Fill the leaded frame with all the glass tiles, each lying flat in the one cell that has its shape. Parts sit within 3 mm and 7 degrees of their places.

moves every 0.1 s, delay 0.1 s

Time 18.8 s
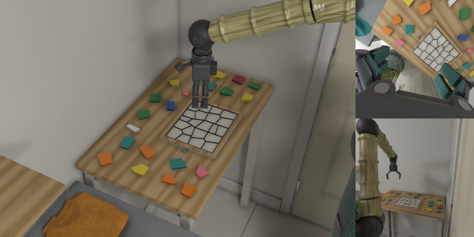C541 R512724531500600500507500600112e619624496

hold
R500498500
R500493500e500493500
R500487500e500486500
R501481499e500481500
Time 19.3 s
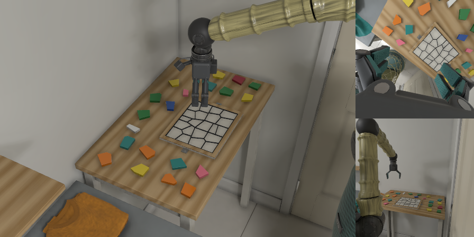C541 R512721531500600500507500600112e619623496

R501477499e501480500
R500475500e501479500
R500476500e501479500
R500479499e500480500
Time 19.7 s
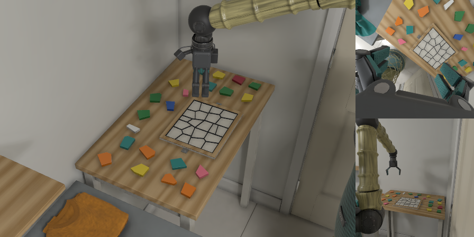C541 R512711531500600500507500600112e620615496

R500481499e500480500
R500481500e499480500
R500479500e500480500
R500480500e500480500
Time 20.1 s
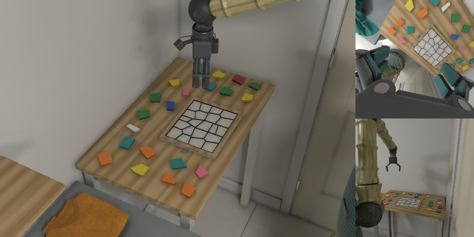C541 R512702531501600500507500600112e620606496

R500480499e500480500
R500480499e500480500
R500481500e500480500
R500480500e500480500
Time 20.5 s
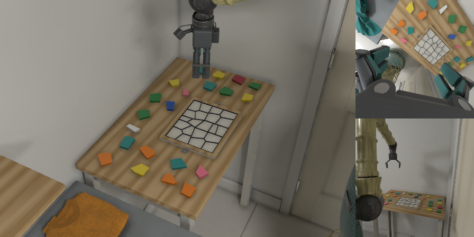C541 R512693531500600500507500600112e620597496

R500481500e500480500
R500486500e498481500
R500492500e498487500
hold
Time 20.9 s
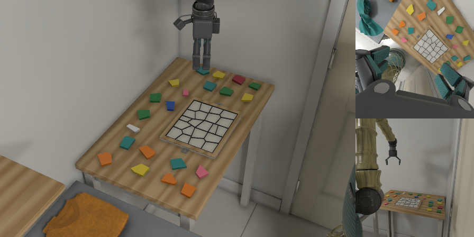C541 R512686531500600500507500600112e619588496

hold
hold
hold
hold
B502500497
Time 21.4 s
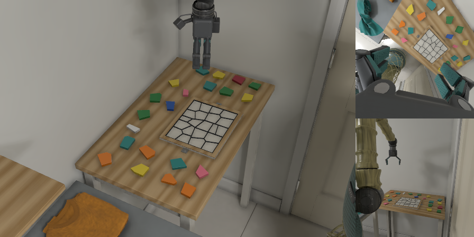C541 R512686531500600500507500600112e619587496

B506500486
B512500472
R500500501 B519499458
R500501502 B525499446
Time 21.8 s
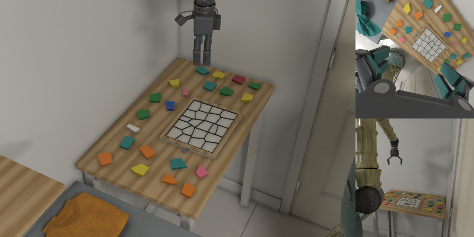C541 R513686538500600500511500599112e619587498

B528498438
B531498431
R502499500 B532498431
R501499500 B532498431
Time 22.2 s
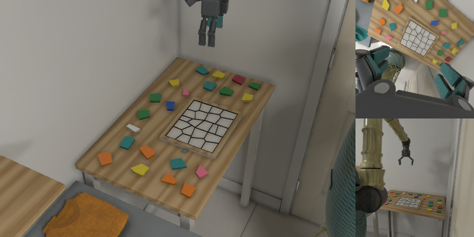C541 R523686567500600500530500595112e619587508

B530498434
B527498441
B523499451
R500499498 B517499464
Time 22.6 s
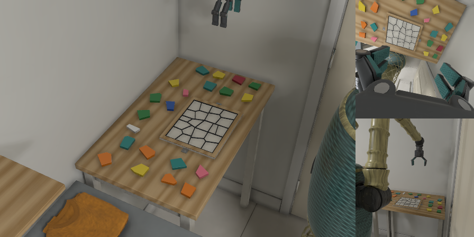C541 R538686596500600499548500588112e620587518

B510500478
R499499498 B504500491
R499499498
hold
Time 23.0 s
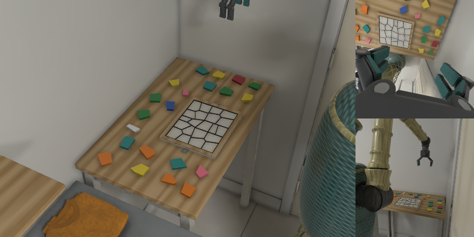C541 R545686605500600499555500584112e621587522

hold
hold
R498502503500501500460
R496506507500503500460
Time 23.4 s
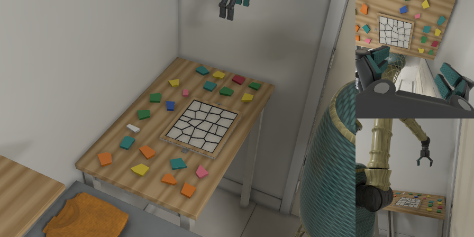C541 R545686605500600500555500584112e621587522

R493512511500504500460
R490519515500505500471
R488526518500507500500
R487532521500508500500
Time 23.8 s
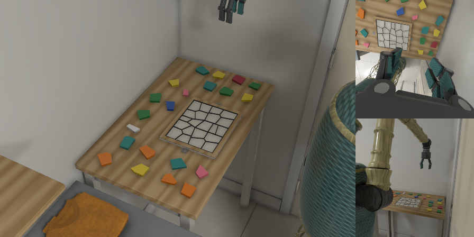C541 R542692610500600499560500580070e615589526

R486540523501509500500
R485546525501509501500
R484550525501509501500
R484554526501510500500
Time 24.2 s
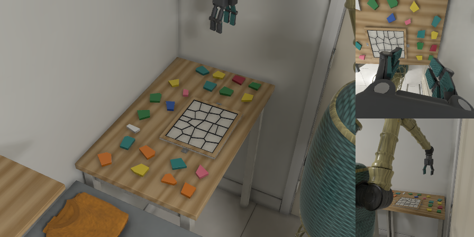C541 R536709620500600499570500572070e603595537

R484556525500510500500
R485556525500510501500
R487556524501509501500e467531528
R487552522501508501500
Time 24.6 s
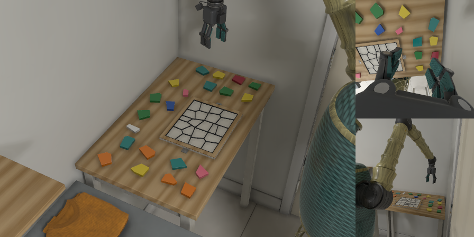C541 R529733631501600499580500560070e588608551

R487547518501507500500
R490540516501506500500
R493530512501505501500
R495521508501503501500
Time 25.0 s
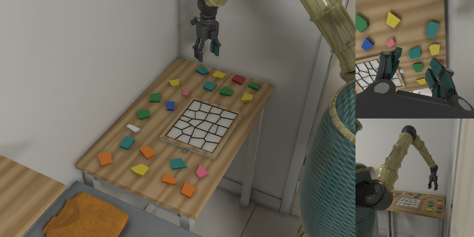C541 R524752639501600499585500552070e575621562

R497510504
hold
R500499499
hold
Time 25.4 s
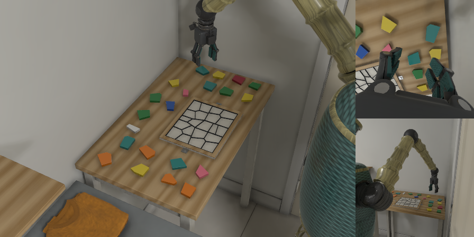C541 R522760642500600500587500549070e573625565

R500500500500501500500
hold
hold
R500499499
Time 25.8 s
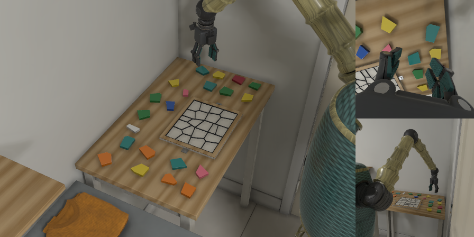C541 R522760642500600500588500548070e573625565

hold
hold
hold
R500499499
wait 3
R499504507500499500489
R499510516
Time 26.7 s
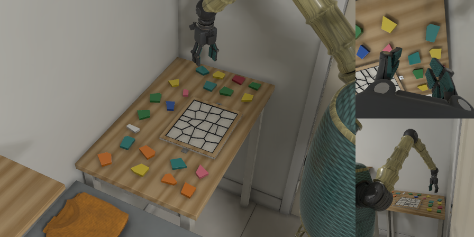C541 R522760642500600500588500548070e573625565

R499520525
R499529531500499500500
R498535533
R498537532
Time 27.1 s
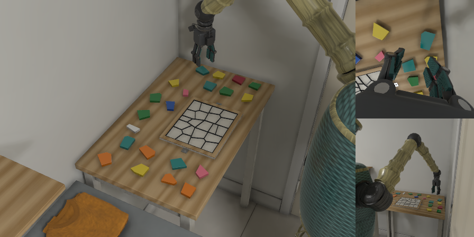C541 R522768652500600500587500549059e571634574

R499532525
R500524518500499500500
R499512509
hold
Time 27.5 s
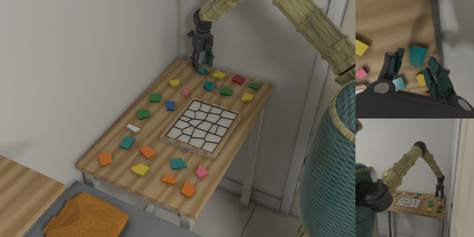C541 R521783664501600499587500550059e569647585

hold
hold
hold
hold
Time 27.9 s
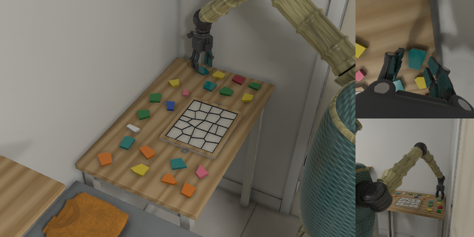C541 R521783664501600499586500550059e569648586

R500504500501501500500
R500509500
R500511499
R500509500
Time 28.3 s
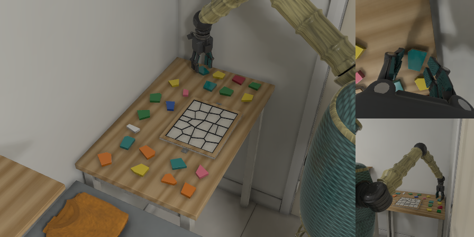C541 R521785664501600500587499550059e568649586

R500505500
R500502499
hold
R500500499500500500486
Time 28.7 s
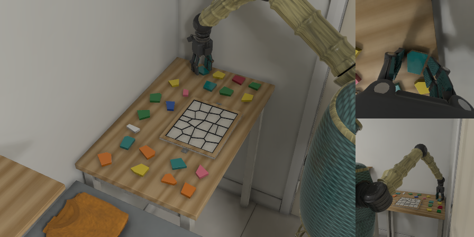C541 R521788664501600500587499550059e568651587

hold
hold
hold
hold
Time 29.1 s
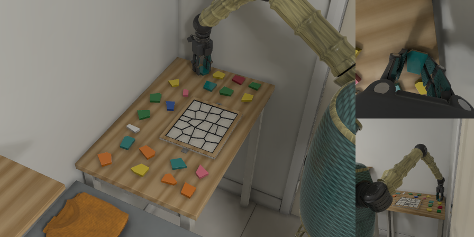C541 R521788664500600500587500550046e568651587

hold
R500490500
R500480498
R501477492500499500500
R501481484500498500500
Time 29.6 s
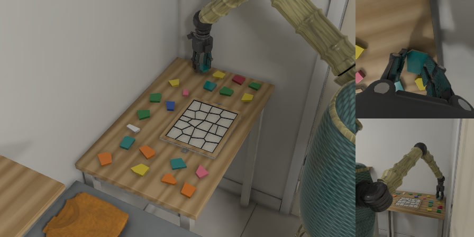C541 R521783664500600500587500550046e569648586

R501485475500497500500
R501489467500495500500e500478478
R501492458500494500500
R502495452500494500500
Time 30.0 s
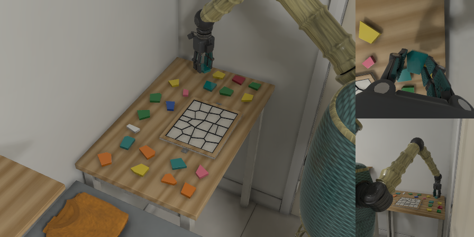C541 R522778652500600500583500555046e570639578

R502497447500493500500
R502499443499492499500
R502499439499491499500
R502499435499491500500
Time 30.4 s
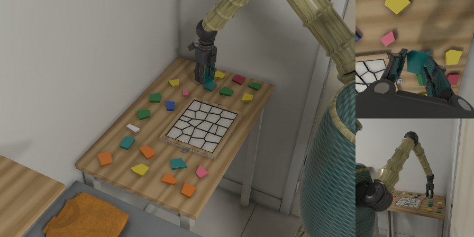C541 R523777628500600500577500564046e570629566

R503499433499491500500
R503499433500491500500
R503500435500491500500
R503500435499491499500
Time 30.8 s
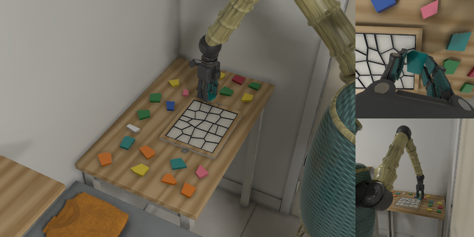C541 R524777598500600501567500574046e571620552

R502501438499491499500
R502503442499492500500
R502505446499492500500
R502506450499493500500
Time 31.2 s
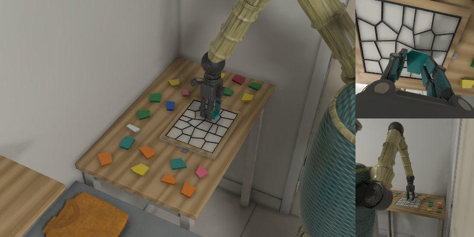C541 R525778571500600501557499582046e571614537

R501507456499494500500
R500506463499495500500
R500505473499496500500
R501504482499497500500
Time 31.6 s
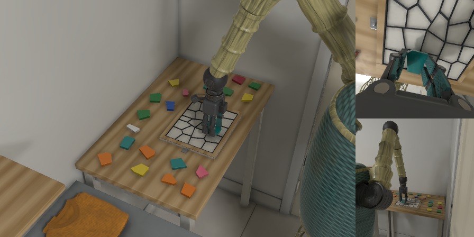C541 R526780553500600501549499587046e569613527

R501502490
hold
hold
hold
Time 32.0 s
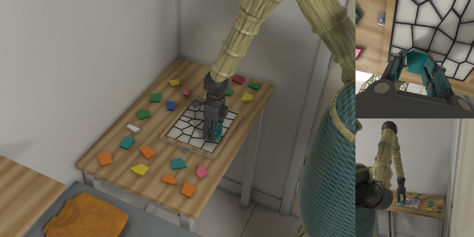C541 R526781550500600500547500588046e568613526

hold
R500504501
R501508501500499500500
R501509501
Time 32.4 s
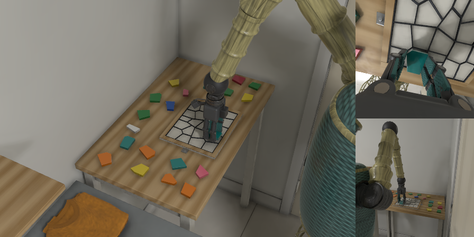C541 R526783550500600500547500588046e568614526

R500508500
R500506500
R500504500
hold
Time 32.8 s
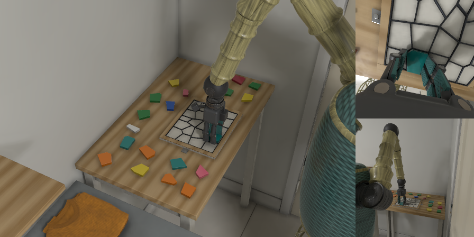C541 R527786550500600500547500589046e565616528

R500500500500500500506
hold
hold
hold
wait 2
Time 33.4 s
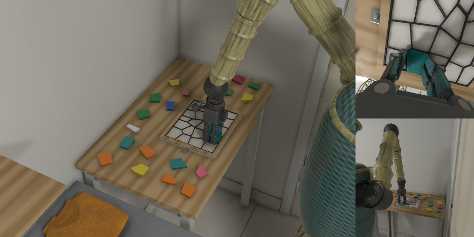C541 R527786550500600500547500589047e565616529

hold
hold
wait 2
R500493499
R500486501500499500483
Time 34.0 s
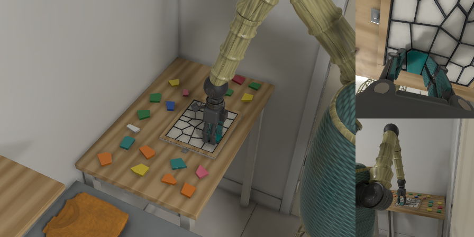C541 R527786550500600500547500589052e565616529

R498485508500494500500
R495488516500488500500e508495508
R491491527500480500500
R488493536500472500500
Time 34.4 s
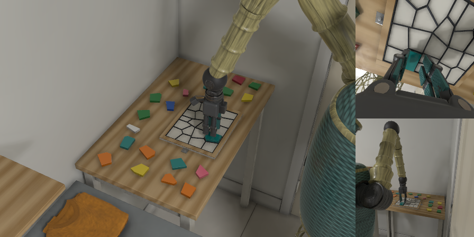C541 R525780555500600500534500594035e569613529

R485494544500466500500
R484497550501462500500
R482499555501459500500
R481500556500457500500
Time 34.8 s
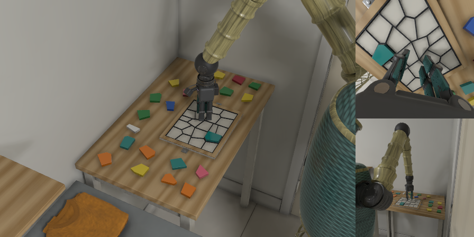C541 R518778576500600500480500598035e574616549

R481501558500456500500
R481503558501456501500
R482506555501458501500
R483507551501460500500
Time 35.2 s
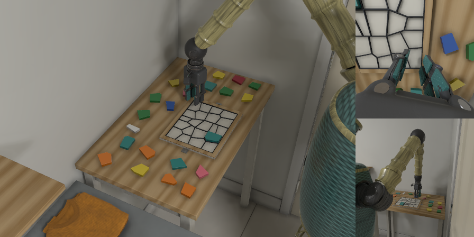C541 R510779601500600499424501565036e582626576

R484508545501464500500
R486508539500470500500
R490506529500477501500
R493504519501484501500
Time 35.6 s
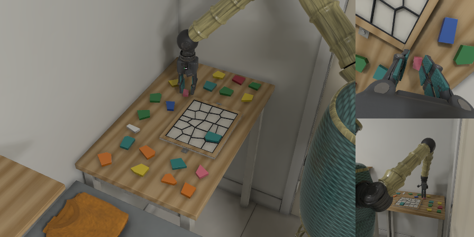C541 R503782621501600499402501520035e588641596

R496501508501492501500
hold
hold
R500499499500500500500
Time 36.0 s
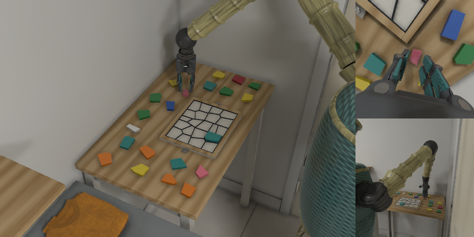C541 R502783624500600500400500509036e589646600

hold
hold
R500505499
R500509499500499500500
R500511500
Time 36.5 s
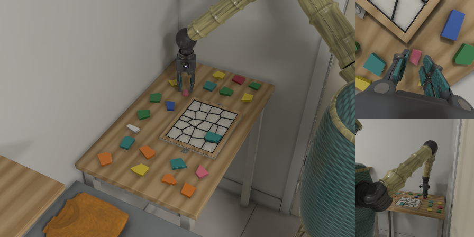C541 R502784624500600500400500509035e589646600

R500509500
R500506499
R500502499
hold
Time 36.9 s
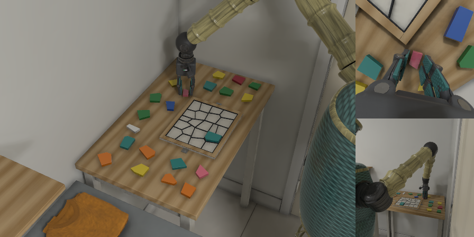C541 R502788624500600500400500508036e587648601

R500500500500500500486
hold
hold
hold
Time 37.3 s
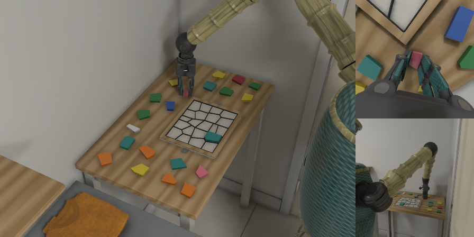C541 R502788624500600500400500508023e587649601

hold
hold
R500491500
R500483499500501500500
R501481494500506500500
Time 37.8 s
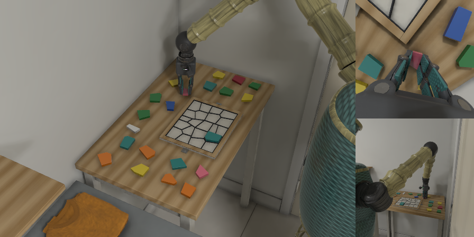C541 R502786625500600500400500508023e588648601

R500485489500513500500
R499488483500521500500
R499491477500527500500
R500493472500533500500
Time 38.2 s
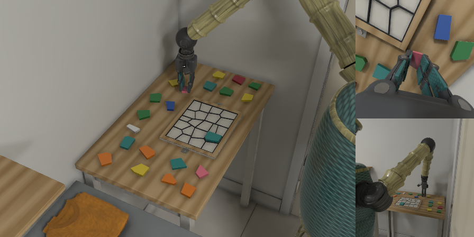C541 R502780619500600500405500532023e588641596

R500495468500538500500
R499498466500542500500
R499500464500544500500
R499500463500545499500
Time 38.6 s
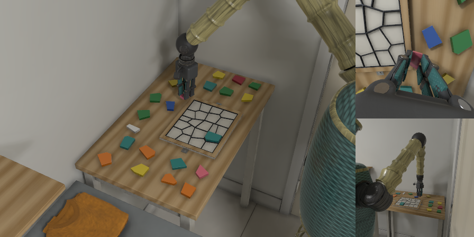C541 R502778605500600500440500580023e579632580

R500501464500545499500
R500502466500542500500e476491452
R500504467499540500500e478494455
R500504471499536500500e482497461
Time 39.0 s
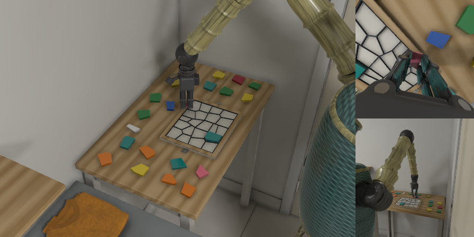C541 R502779589500600500503500600023e568626558

R499504476500530500500e485498468
R500503482500523500500e489499476
R500502487500516500500
R500501493499508500500
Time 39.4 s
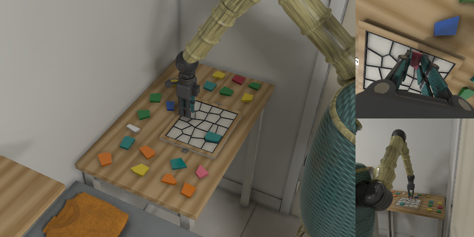C541 R502781579500600500544500590023e561625543

hold
hold
hold
hold
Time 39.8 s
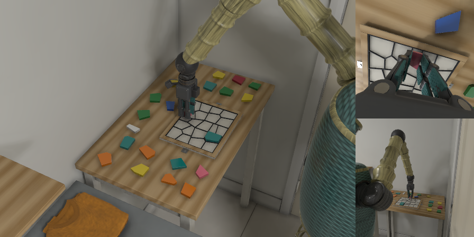C541 R502781578500600499548501588023e560625541

R500505500501500500500
R500509501
R500510501
R500508500
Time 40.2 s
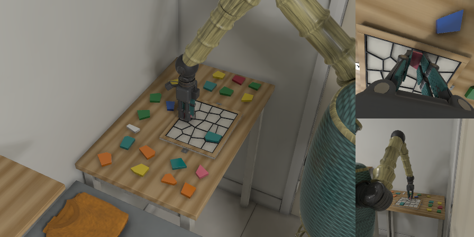C541 R502784579500600500548500588023e559626541

R500506500
R500504500
hold
R500501499500500500507
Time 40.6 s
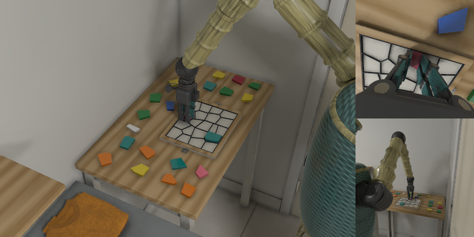C541 R502786579500600500548500588023e558628543

hold
hold
hold
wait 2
R500493500
